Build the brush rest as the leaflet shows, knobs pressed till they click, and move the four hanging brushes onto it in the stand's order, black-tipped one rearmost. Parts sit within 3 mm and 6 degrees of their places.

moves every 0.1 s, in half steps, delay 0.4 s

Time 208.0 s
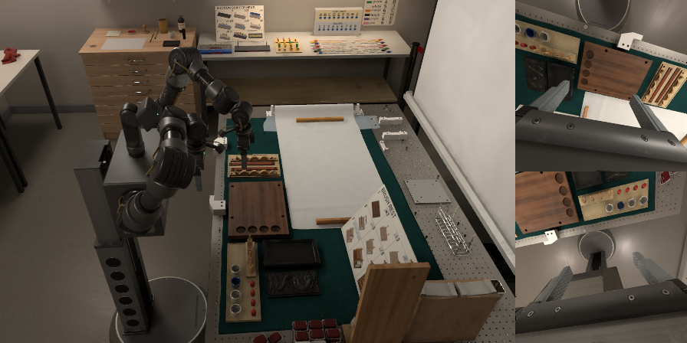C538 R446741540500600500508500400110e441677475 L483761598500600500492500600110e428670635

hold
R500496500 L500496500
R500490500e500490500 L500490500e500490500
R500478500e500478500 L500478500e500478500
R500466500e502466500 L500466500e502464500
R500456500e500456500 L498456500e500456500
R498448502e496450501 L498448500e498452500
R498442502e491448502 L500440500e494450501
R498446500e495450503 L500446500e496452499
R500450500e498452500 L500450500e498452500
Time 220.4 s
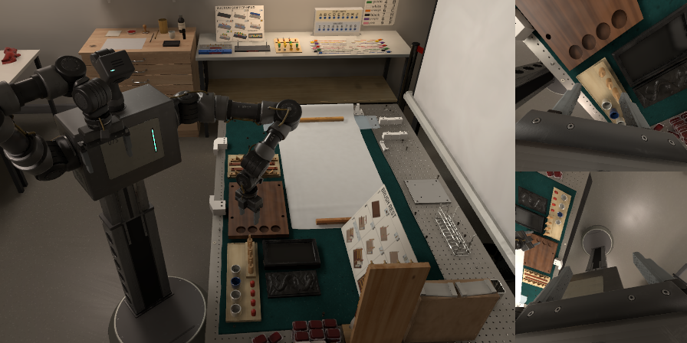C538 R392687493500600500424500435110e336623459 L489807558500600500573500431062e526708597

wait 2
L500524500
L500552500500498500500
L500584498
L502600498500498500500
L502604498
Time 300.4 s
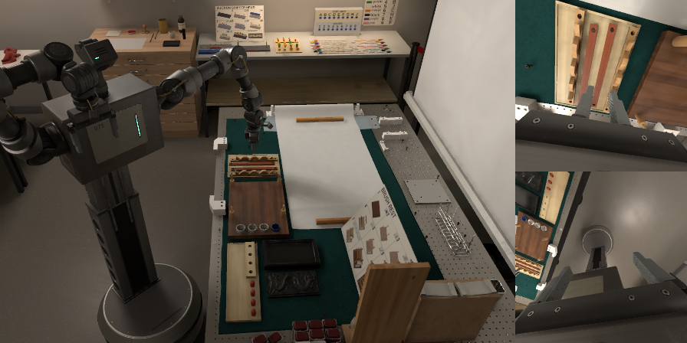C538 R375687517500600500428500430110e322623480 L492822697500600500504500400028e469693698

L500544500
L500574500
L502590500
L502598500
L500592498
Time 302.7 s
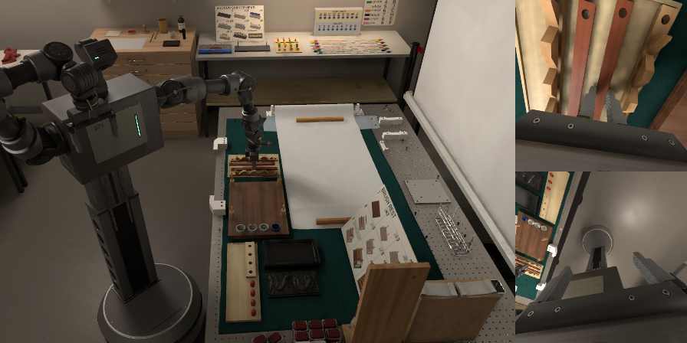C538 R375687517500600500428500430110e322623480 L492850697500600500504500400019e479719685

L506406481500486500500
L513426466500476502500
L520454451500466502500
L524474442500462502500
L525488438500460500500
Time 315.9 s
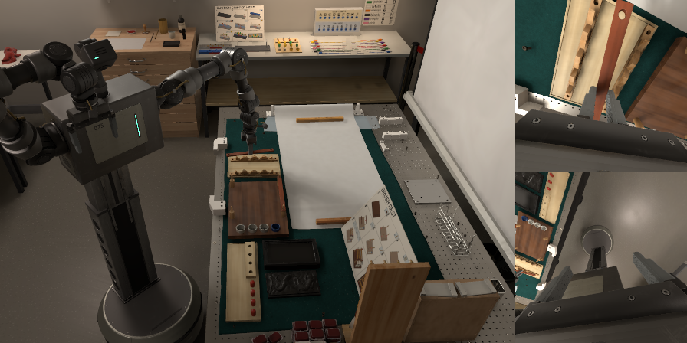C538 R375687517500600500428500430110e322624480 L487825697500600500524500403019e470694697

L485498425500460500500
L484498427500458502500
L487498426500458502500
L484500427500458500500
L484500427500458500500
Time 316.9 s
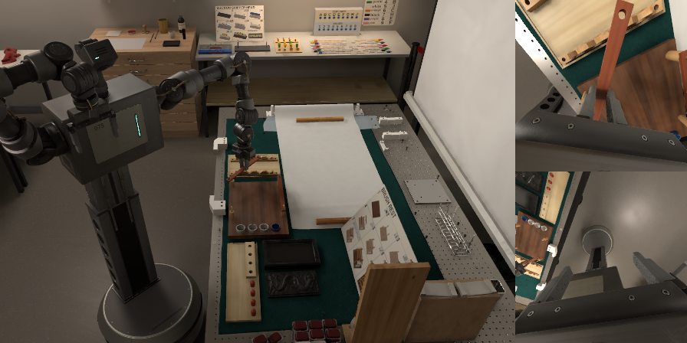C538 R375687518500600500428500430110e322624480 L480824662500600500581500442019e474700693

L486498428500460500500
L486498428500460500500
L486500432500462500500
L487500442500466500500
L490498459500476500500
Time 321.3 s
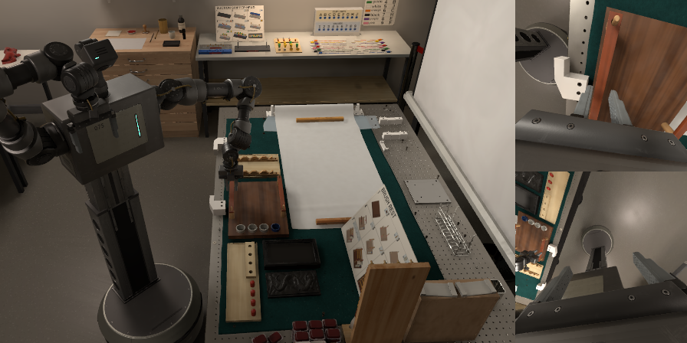C538 R375687517500600500428500430110e322624480 L467828630500600500600500500030e486721676

L524498552500542500500
L522498552500542500500
L522498550500540500500
L524500552500540500500
L524500552500540500500
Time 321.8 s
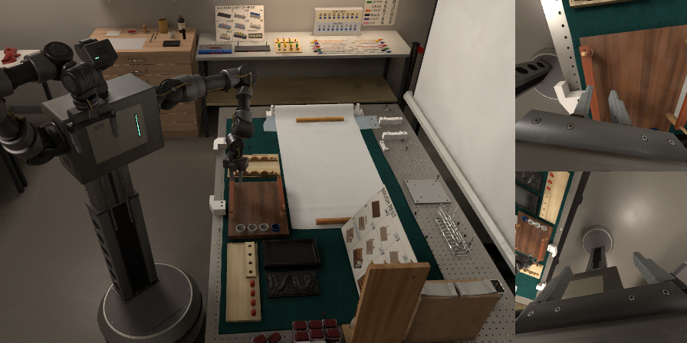C538 R375687518500600500428500430110e322624480 L472824641500600500595500468030e481711685

L522500552500542500500
L522500552500542500500
L524500550500542500500
L524498552500540500500
L522498552500540500500
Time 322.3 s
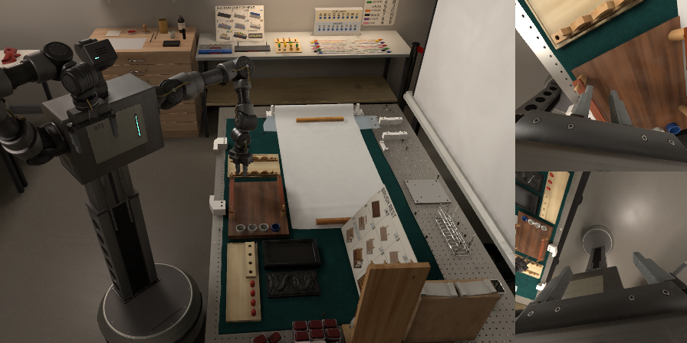C538 R375687517500600500428500430110e322624480 L478824654500600500579500438030e477704690

L522500552500540500500e487486514
L522500552500542500500
L525500548500542498500
L522502552500540498500
L524512552500540500500
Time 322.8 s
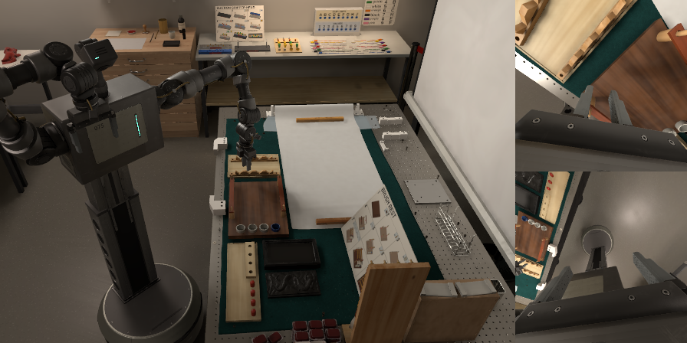C538 R375687517500600500428500430110e322624480 L484824666500600500553500415030e474699693

L522524550500540500500
L519546545500536500500
L517562538500530500500
L510568522500518500500
L504556509500510500500
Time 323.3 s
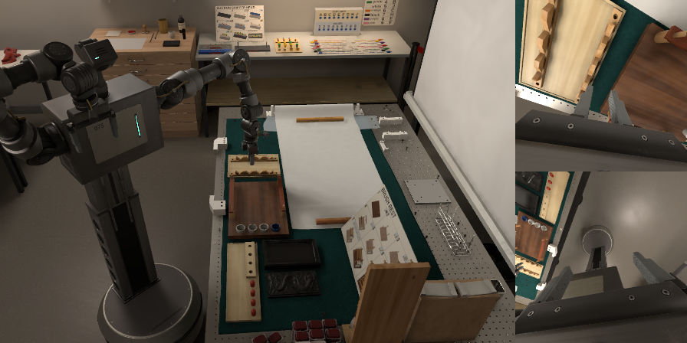C538 R375687517500600500428500430110e322624480 L489825678500600500521500402030e472697695

L500534502
L500512500
hold
hold
hold
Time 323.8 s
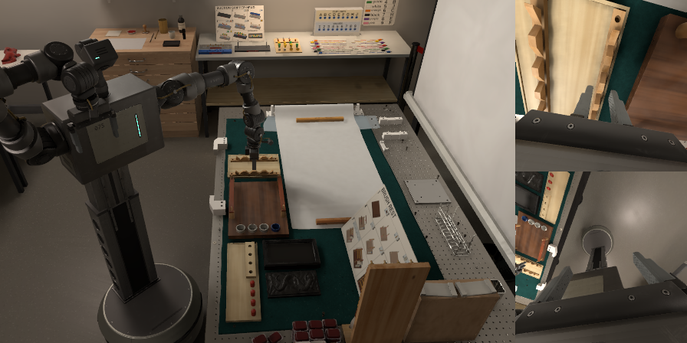C538 R375687518500600500428500430110e322624480 L492839685499600500502500400030e477707690

hold
hold
L500522500
L500542500
L498554498
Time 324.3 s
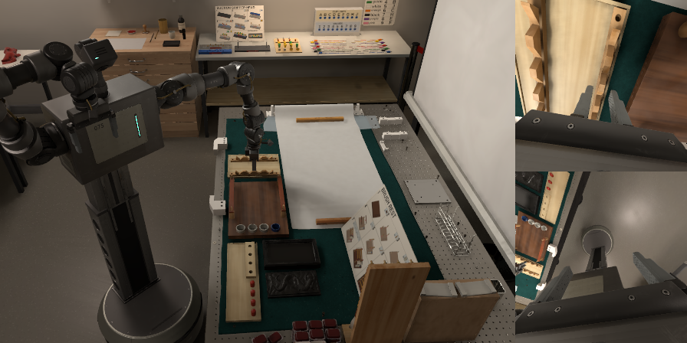C538 R375687517500600500428500430110e322624480 L492839685500600500502500400030e477709690

L500548498
L500530500
L500512500
hold
hold
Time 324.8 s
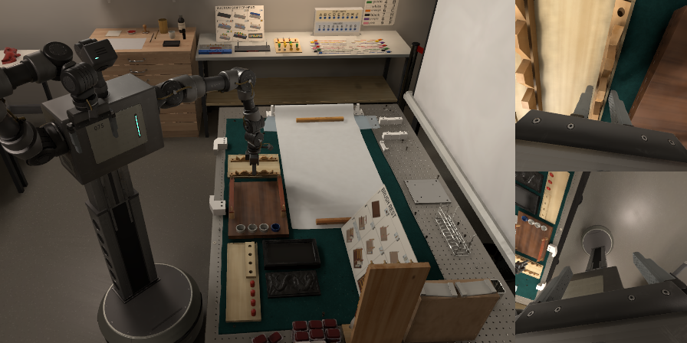C538 R375687517500600500428500430110e322624480 L492847685499600500502500400030e479715687

hold
L500500500500500498470
hold
hold
hold
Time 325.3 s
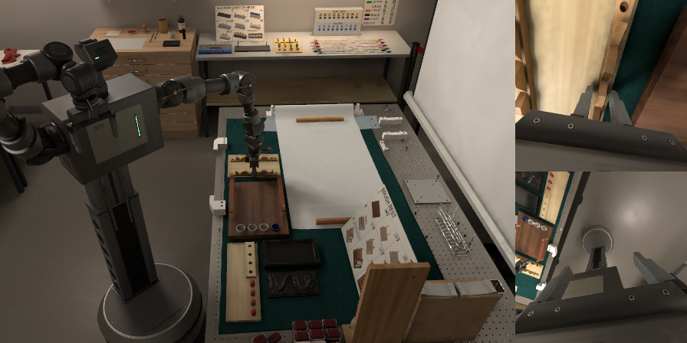C538 R375687517500600500428500430110e322624480 L492850685500600500503500400030e479718686

hold
hold
hold
hold
L500474500
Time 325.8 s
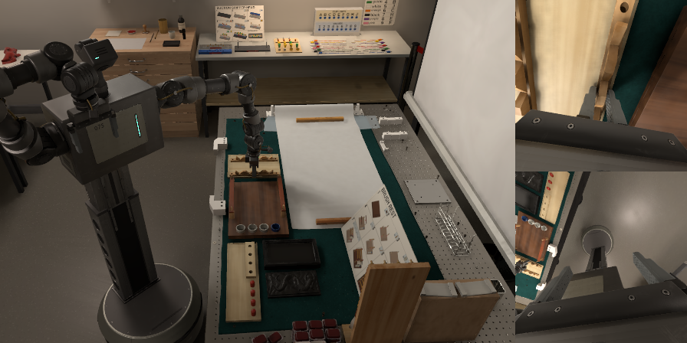C538 R375687518500600500428500430110e322624480 L492850685501600500503500400019e479718686

L500444500
L500414500
L499400494
L502402478500498502500
L503418456
L507446428500498502500
L511466408500498500500
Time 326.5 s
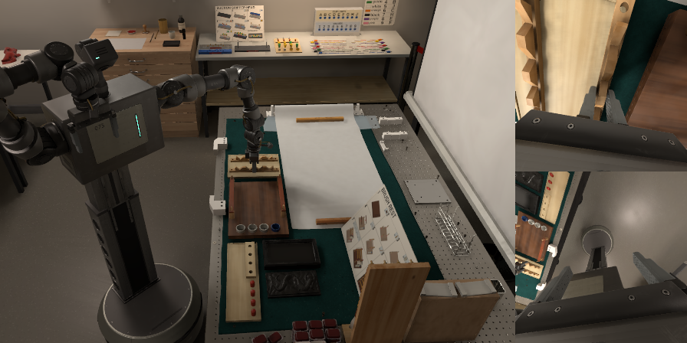C538 R375687518500600500428500430110e322624480 L492841685501600500503500400019e478710689

L510484414
L507492436
L503496466
hold
L498500498
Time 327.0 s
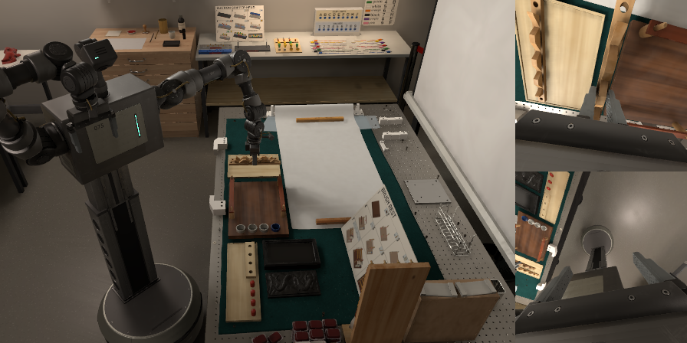C538 R375687518500600500428500430110e322624480 L493823673500600500504500400019e474698693

hold
hold
hold
hold
hold
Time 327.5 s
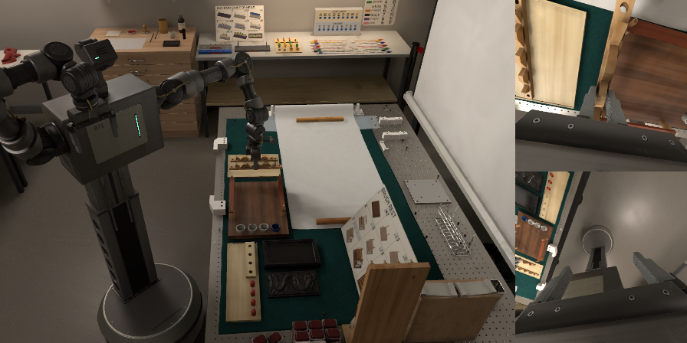C538 R375687518500600500428500430110e322624480 L494822664500600500504500400019e476700692

hold
L499504484
L503508466
L504514462
L504518472
L501520486
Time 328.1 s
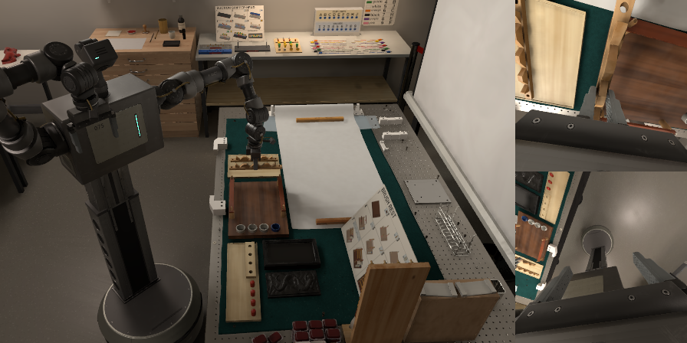C538 R375687517500600500428500430110e322624480 L494823664500600500504500400019e476700692

L501520496
L500522500
L500524502
L500526500
L500526500
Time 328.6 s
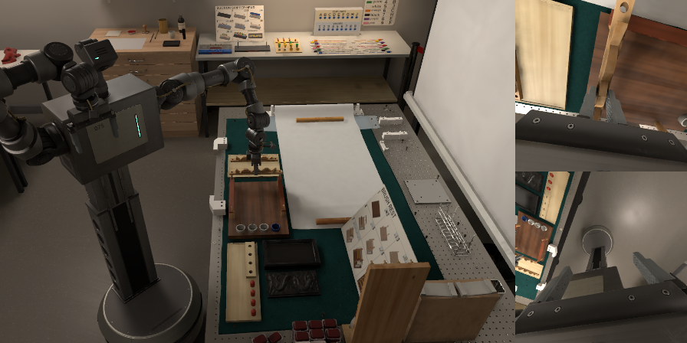C538 R375687517500600500428500430110e322624480 L495826657500600500504500400019e478705689

L498518500
hold
hold
hold
hold
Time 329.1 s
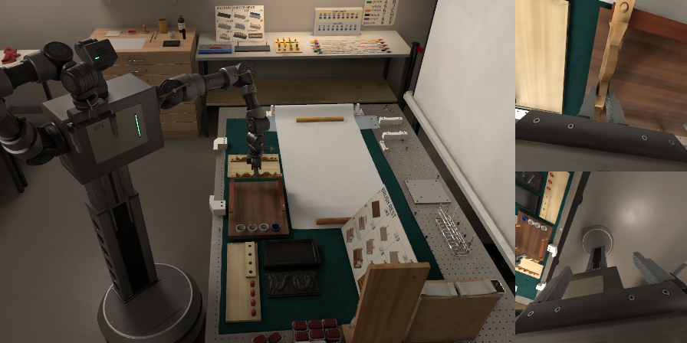C538 R375687517500600500428500430110e322624480 L495832657500600500504500400019e480710687

L500500500500498500511
hold
L500500500500500500500
hold
hold
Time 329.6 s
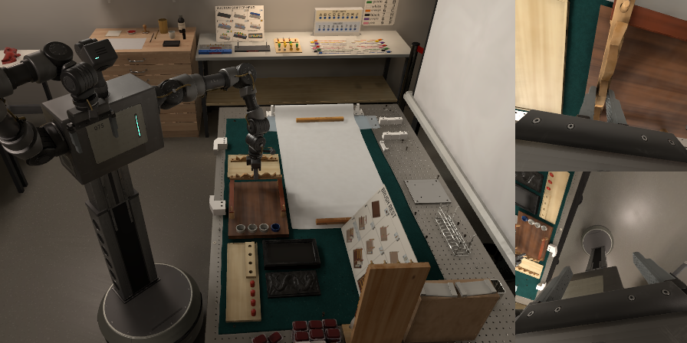C538 R375687518500600500428500430110e322624480 L495833658500600500504500400019e480710687

hold
L500474500
L501450506
L500440531
L496450558
L494468589e466450536
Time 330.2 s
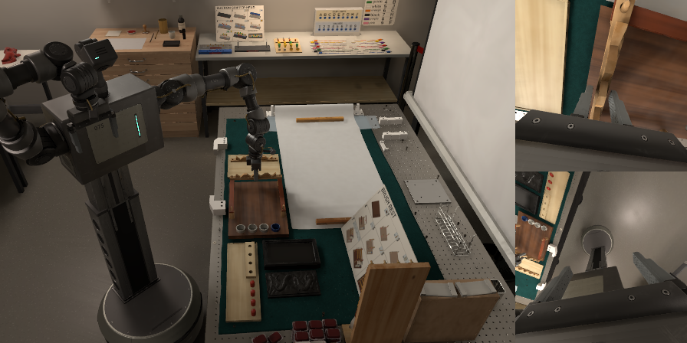C538 R375687518500600500428500430110e322624480 L495833658500600500505500400030e480710687

L493484611e464460534
L495496622e470470526
L495498625e478472518
L495500625
L493500623500502500500
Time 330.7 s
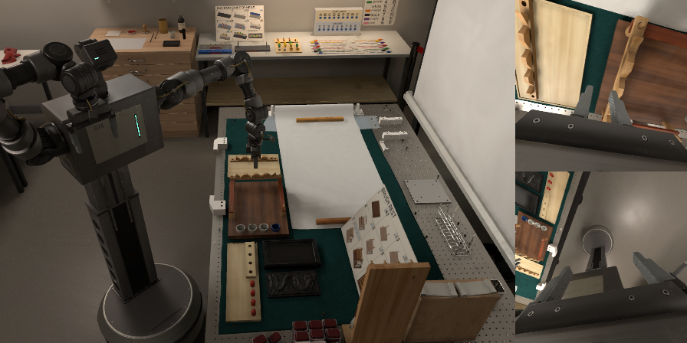C538 R375687517500600500428500430110e322624480 L494822670500600500505500400030e475699693

L492508617
L494524607
L494554587
L498576559
L499580533
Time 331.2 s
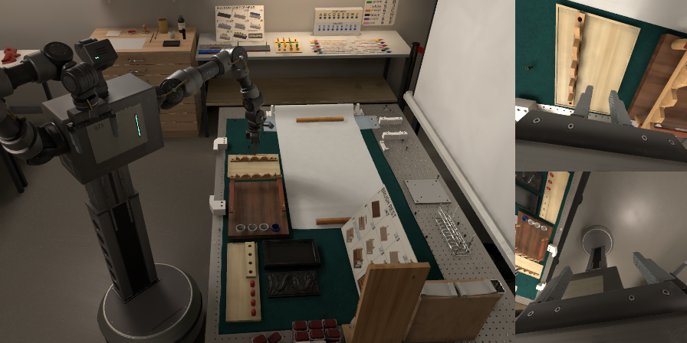C538 R375687517500600500428500430110e322624480 L493822700500600500504500400030e470693697

L501566515
L498538502
hold
L498500500
hold
